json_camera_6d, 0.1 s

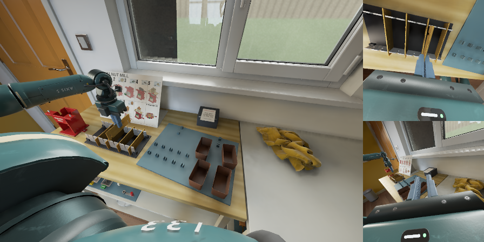R 410 121 269, -49 -55 67, 87 -31 39, 16. L -285 15 596, 1 77 63, 94 22 -28, 1. Base. Head 31 39. Camera 1325, 0 -78 -63
{"right": {"position": [0.410, 0.121, 0.269], "rotation": [0.005, -0.776, -0.630, 0.870, -0.308, 0.385], "gripper": 0.016}, "left": {"position": [-0.285, 0.015, 0.596], "rotation": [0.354, -0.597, 0.720, 0.935, 0.217, -0.281], "gripper": 0.001}, "base": [0.000, 0.000, 0.000], "head": [0.541, 0.680]}

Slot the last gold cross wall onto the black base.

{"right": {"position": [0.410, 0.121, 0.269], "rotation": [0.005, -0.776, -0.631, 0.870, -0.308, 0.385], "gripper": 0.016}, "left": {"position": [-0.336, 0.002, 0.613], "rotation": [0.338, -0.604, 0.721, 0.941, 0.215, -0.261], "gripper": 0.000}, "base": [0.000, 0.000, 0.000], "head": [0.539, 0.680]}
